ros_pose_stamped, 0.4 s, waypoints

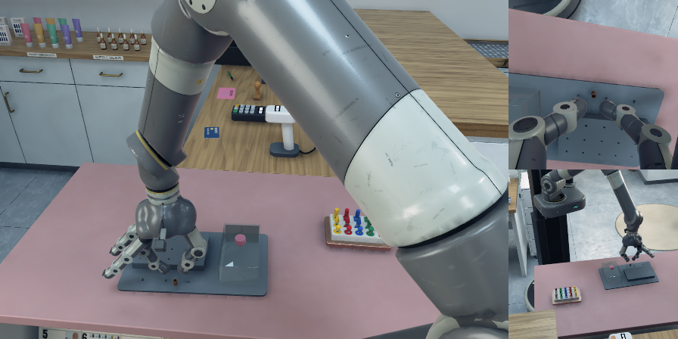R 551 263 66, -1 0 -100, 22 98 0, 15, tips 0 -20 176, 30 122 159, 0 18 178, -30 124 157. Base. Camera -74 253 697, 81 -21 -55, -24 -97 1
pose: {position: {x: 0.5515, y: 0.2627, z: 0.0660}, orientation: {x: -0.111, y: -0.994, z: 0.001, w: 0.003}}
gripper: {position: 0.0153}
thumb: {thumb_x: 0.0000, thumb_y: -0.0203, thumb_z: 0.1757}
index: {index_x: 0.0303, index_y: 0.1219, index_z: 0.1595}
middle: {middle_x: 0.0000, middle_y: 0.0183, middle_z: 0.1782}
ring: {ring_x: -0.0303, ring_y: 0.1243, ring_z: 0.1572}
base: {forward: 0.0000, left: 0.0000, turn_left: 0.000}

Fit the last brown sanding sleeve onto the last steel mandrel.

pose: {position: {x: 0.5516, y: 0.2630, z: 0.0289}, orientation: {x: -0.111, y: -0.994, z: 0.000, w: 0.002}}
gripper: {position: 0.0150}
thumb: {thumb_x: 0.0000, thumb_y: -0.0204, thumb_z: 0.1756}
index: {index_x: 0.0303, index_y: 0.1256, index_z: 0.1559}
middle: {middle_x: 0.0000, middle_y: 0.0184, middle_z: 0.1781}
ring: {ring_x: -0.0303, ring_y: 0.1242, ring_z: 0.1579}
